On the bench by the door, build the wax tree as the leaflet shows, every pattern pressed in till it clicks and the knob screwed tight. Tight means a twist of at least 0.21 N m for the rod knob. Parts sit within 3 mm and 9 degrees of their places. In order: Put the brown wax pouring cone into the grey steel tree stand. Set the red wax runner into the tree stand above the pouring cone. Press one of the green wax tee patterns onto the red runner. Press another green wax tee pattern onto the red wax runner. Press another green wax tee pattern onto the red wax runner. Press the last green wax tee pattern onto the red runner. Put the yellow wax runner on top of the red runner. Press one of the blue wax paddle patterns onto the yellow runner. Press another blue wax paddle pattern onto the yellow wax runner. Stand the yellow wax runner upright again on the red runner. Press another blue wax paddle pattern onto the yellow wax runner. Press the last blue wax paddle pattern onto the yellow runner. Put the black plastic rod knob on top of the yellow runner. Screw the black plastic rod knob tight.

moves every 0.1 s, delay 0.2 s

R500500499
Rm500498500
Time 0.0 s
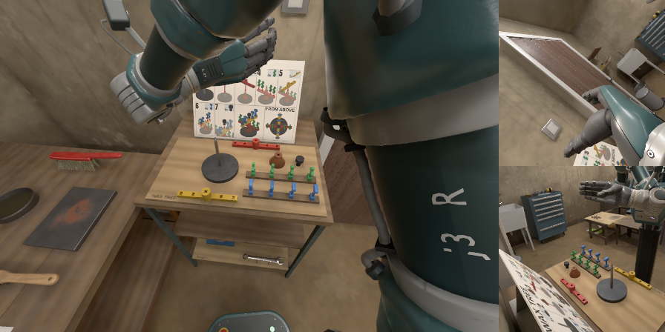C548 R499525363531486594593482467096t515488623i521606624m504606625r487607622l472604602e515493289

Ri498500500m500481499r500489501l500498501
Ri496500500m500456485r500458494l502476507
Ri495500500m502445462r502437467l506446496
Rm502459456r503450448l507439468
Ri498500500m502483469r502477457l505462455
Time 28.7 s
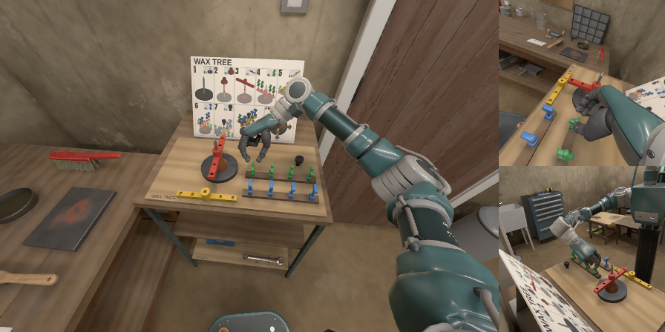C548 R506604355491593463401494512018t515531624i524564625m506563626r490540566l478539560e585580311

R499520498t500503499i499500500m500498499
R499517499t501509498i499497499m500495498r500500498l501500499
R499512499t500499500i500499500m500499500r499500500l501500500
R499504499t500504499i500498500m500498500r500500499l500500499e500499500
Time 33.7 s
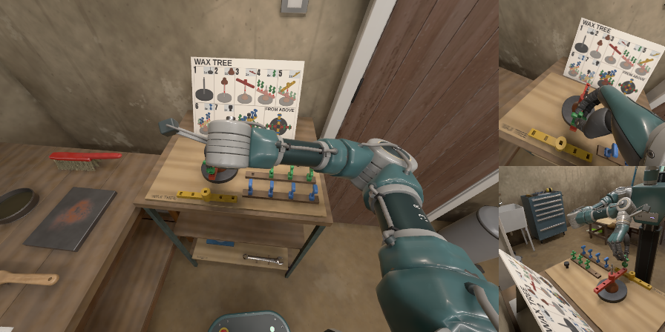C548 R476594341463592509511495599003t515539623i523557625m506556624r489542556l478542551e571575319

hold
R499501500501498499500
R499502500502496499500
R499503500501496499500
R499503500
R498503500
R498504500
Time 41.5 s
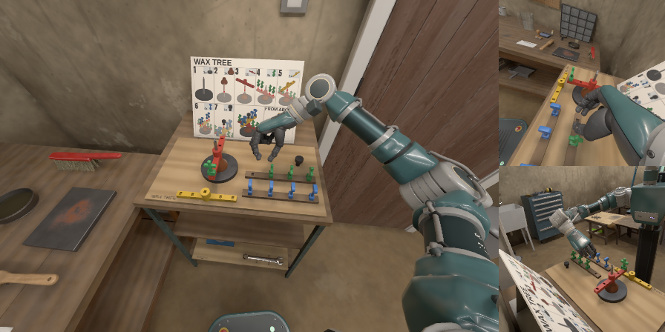C548 R516599352486593465403494522018t515530625i523563626m506564625r490541566l478539559e596577304

R509511501
R504507500e502499499
hold
R500500499
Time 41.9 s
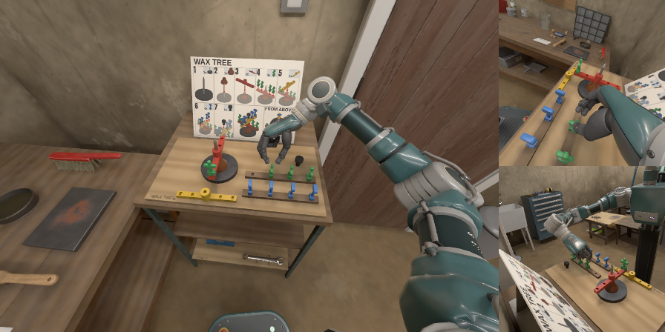C548 R521604353491593463401494511018t515530625i523563626m506564625r490541566l478539559e594579305

hold
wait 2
R499507499501501500500
R499514499t500503500i500497500m500498500
R499519498t501504499i500498500m500499500
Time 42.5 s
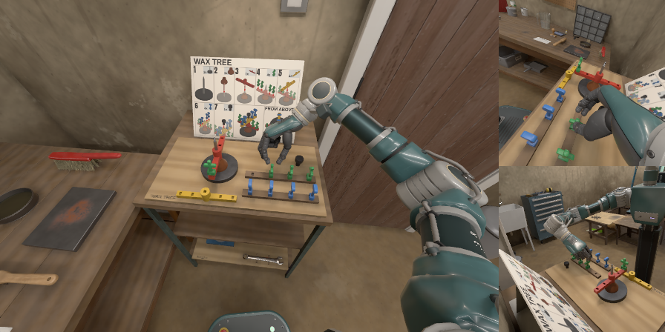C548 R522604353491593464401495511018t515530625i523563626m506564625r490541566l478539559e595578305

R499518498t501509498i500496499m500497499r500500499l501501499
R499511499t500501500i500499500m499500500r500500501l501500500
R499504499t500504499i500497499m500498499r500500499
Rt499497501i500501500m500499501r500500501
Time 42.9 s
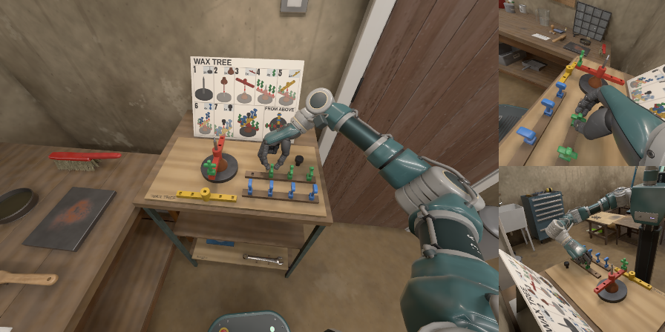C548 R521611353490593464401494512010t516536624i523560625m506562625r490541565l479539559e595581303

Rt500500501i500498500
Rt500502501i500497501m500496501
Rt500505500m500495500
Rt500506500i500495500m500494500
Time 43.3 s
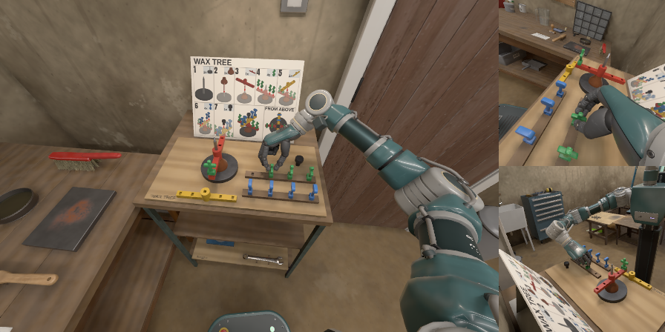C548 R521612353490593464401494512010t515535625i523559625m506561626r490541566l479539559e595581303

Rt500503499i500498499m500499499
Rt501510496i499494497m500496497r500500499l500501499
Rt502519492i498491496m499493495r500500497l500500498
Rt502523491i498489496m499490495l501500497
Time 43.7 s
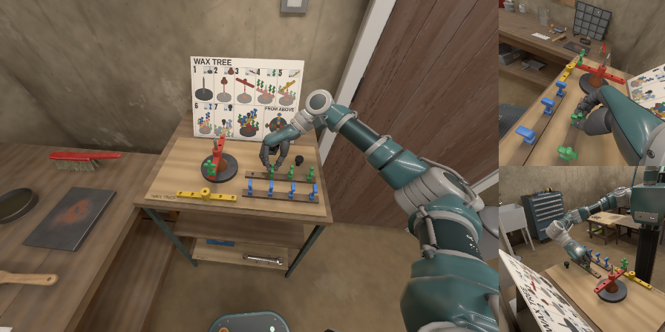C548 R521612353490593464401494512005t515537625i524556626m506558626r490541566l479539559e595581303

R499498499r500500497l501500497
R499493499t503521491r500500497
R498486499500501500500r500500497l500500498
R493482499500505500500r500500497l500500498
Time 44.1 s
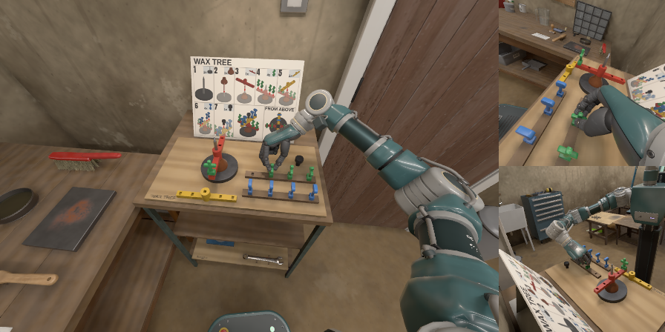C548 R522612353491593464401494512003t515539624i524556626m506557625r490541563l479539556e595581303

R488481498500510500500
R484483498500515500500r500501497l500501498
R483486497500518500500
R483489497500519500500
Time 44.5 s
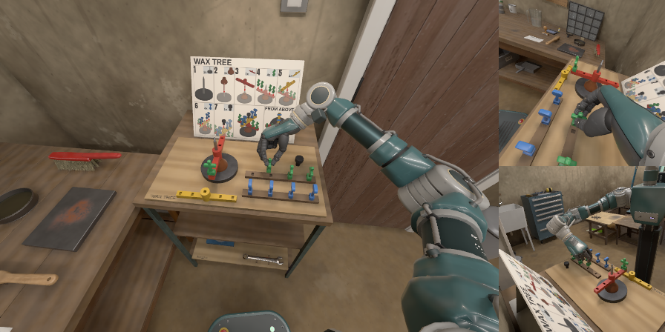C548 R519605353487593465402494521003t515539624i524556626m506557625r490540559l479539554e596579303

R483490497500520500500r500501498l500501498
R482491498500520500500e509493494
R482491498500520500500
R482491497500520501500
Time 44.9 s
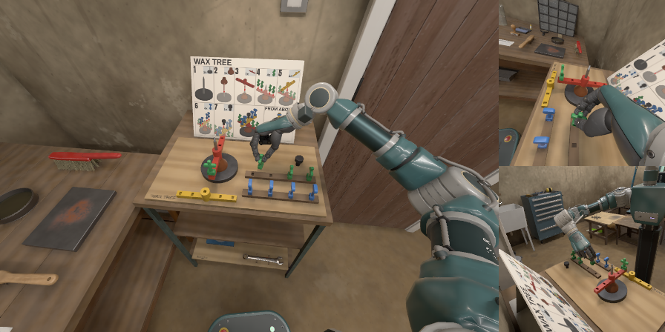C548 R512600353478593469411495546003t515539624i524556626m506557625r490542557l478541552e599578301

R482492497501520501500
R482492497501520500500
R482492497500520499500i497488495r499501499l500501500
R481493496499520500500
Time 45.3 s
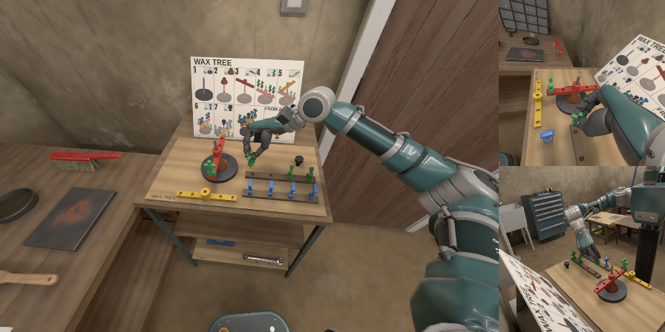C548 R504597352470593477428494569003t515539624i524556626m506557625r490542556l478541551e601575300

R481493497500520500500
R481494497500520500500
R481493497500520500500
R481494497500520500500
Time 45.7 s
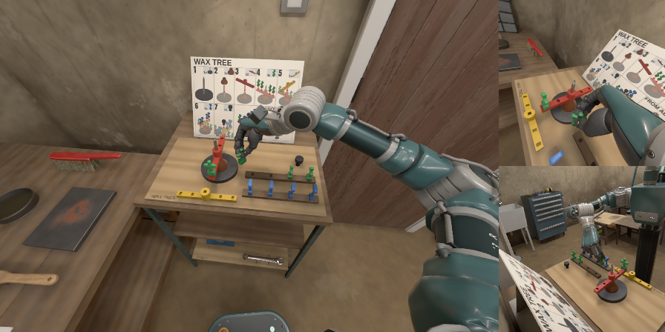C548 R497595352465593486449494586003t515539624i524556625m506557625r489543556l478542551e599574302

R480494496500520500500
R479496496500520500500
R479496497500520500500e474497518
R479497497500520500500
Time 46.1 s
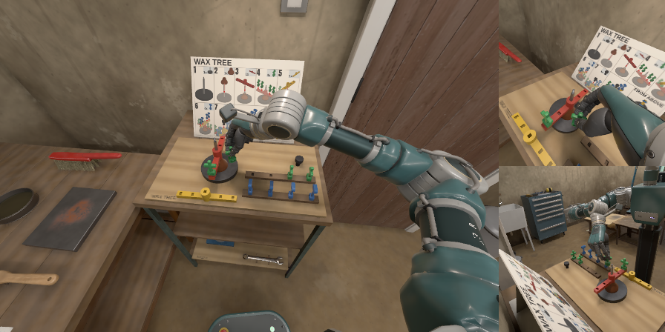C548 R490592352462592496475494597003t515539624i524555625m506557625r489543556l478542551e593573307

R479497497500520500500
R479500497500516500500
R481503497500512499500
R487505498
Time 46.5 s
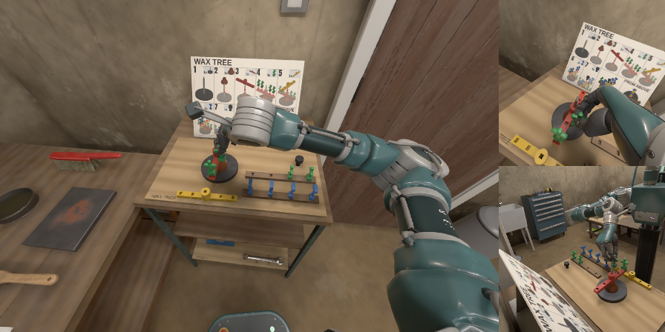C548 R482591351462592506502494600003t515539624i524555625m506557625r489543556l478542551e581573315

R492506498
hold
R498502498
R498500499
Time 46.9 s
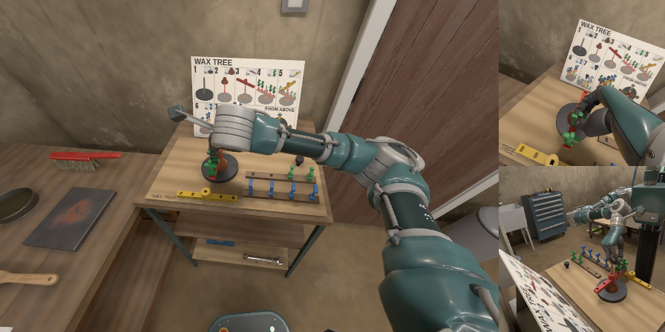C548 R478593351463593509510495599003t515539624i524555625m506557625r489543556l478542551e573573318

hold
hold
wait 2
R499501499500505501500
R498502500499509501500
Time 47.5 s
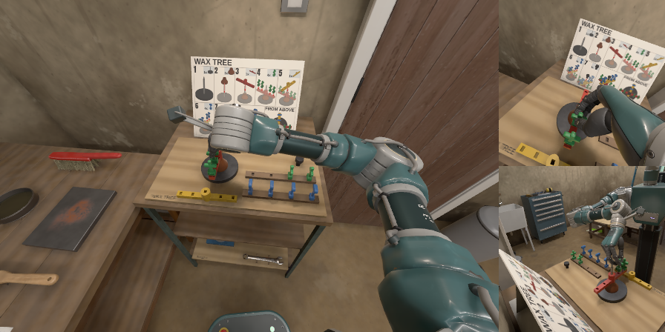C548 R477594351463593509509495599003t515539624i524555625m506557625r489543556l478542551e573574318

R498503500499508501500
R498503500
R499504500
R499503500
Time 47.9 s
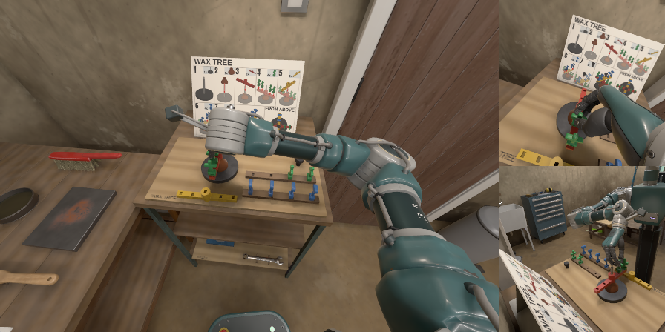C548 R477595351463592511519496598003t515539624i524555625m506557625r489543556l478542551e571575319

R499503500
R499504499
R499505498
R499505498
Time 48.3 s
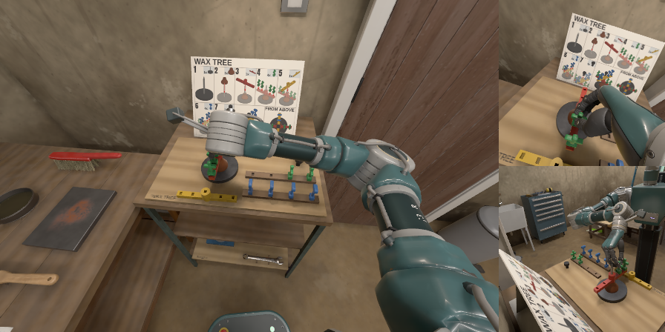C548 R477596352463592511519496598003t515539624i524556625m506557625r489543556l478542551e570576319

R500504499
R500504499
R499504499t504521492i497488495m500492497
R499505499
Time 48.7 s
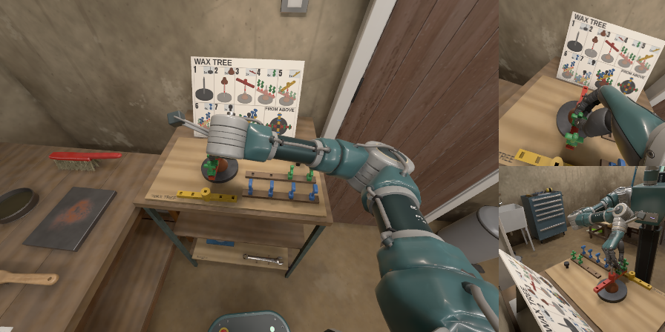C548 R477598352462592511519496598003t515538624i524555625m506557625r489543556l478542551e571577319

R499503499
R499501499
R499500500
R499498500
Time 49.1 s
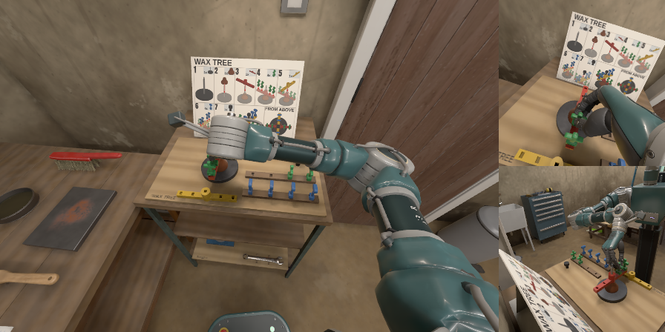C548 R477598352462592511519495598003t516538624i524555625m507557625r489543556l478542551e571577319

hold
hold
R499499498
Re502497500
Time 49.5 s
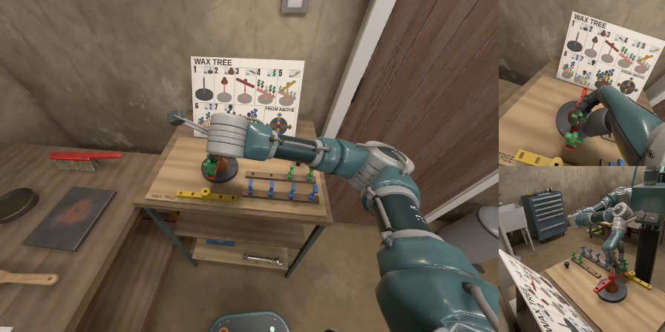C548 R477597352463592511519496598003t516538624i524555625m507557625r489543556l478542551e571576318

hold
hold
hold
Rt502516494i498491496m499494497
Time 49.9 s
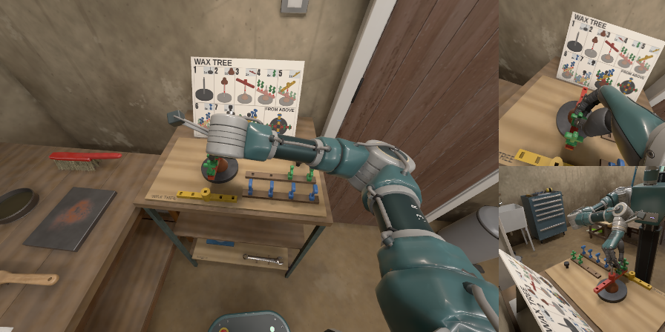C548 R477597352463592511519496598003t516538624i524555625m507557625r489543556l478542551e571576318

Rt501506498i499497499m500498499
Rt500499500i500501500m500501500
Rt500499500i500501500m500501500
Rt500498500i500502500m500502500
Rt500498500i500502500m500502500
Rt500498500i500502500m500502500
Rt500498500m500501500r500500501l500500501
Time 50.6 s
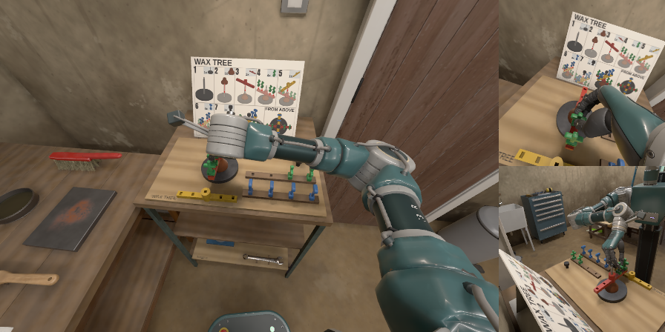C548 R477597352463592511519496598007t515536625i524557625m507559625r489543556l478542551e571576318

R499498499i500501500r500499504l501498504
R499490499l500499503
R500480499t500498500i500502500m500502500r500498506l501498505
R504475499500498500500t500497500i500504500m500503500r500500504l500500503
R510476499500494500500r500501504l500500503
